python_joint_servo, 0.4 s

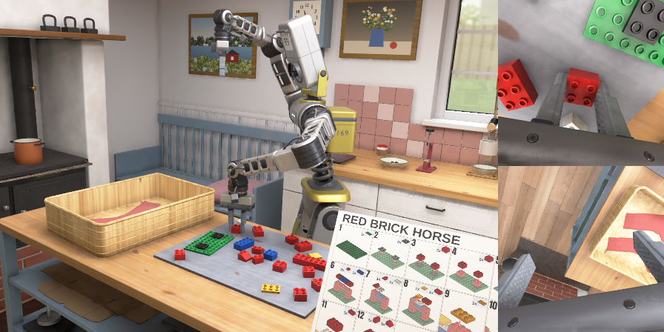R joints 156 4 -131 60 -22 106 -141, 399 -63 536, 0 0 -100, 0 100 0, 110. L joints 66 74 -93 118 72 -70 -65, 337 317 29, 0 0 -100, 93 -38 0, 31. Torso joints 467. Base. Camera 393 1793 618, -6 -97 -24, -100 5 3
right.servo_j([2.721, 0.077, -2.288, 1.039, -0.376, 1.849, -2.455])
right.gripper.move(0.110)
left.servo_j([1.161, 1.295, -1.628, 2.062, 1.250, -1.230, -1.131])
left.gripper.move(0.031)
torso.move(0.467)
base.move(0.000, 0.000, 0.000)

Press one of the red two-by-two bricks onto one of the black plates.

left.servo_j([1.228, 1.294, -1.562, 1.926, 1.369, -1.302, -1.378])
left.gripper.move(0.021)
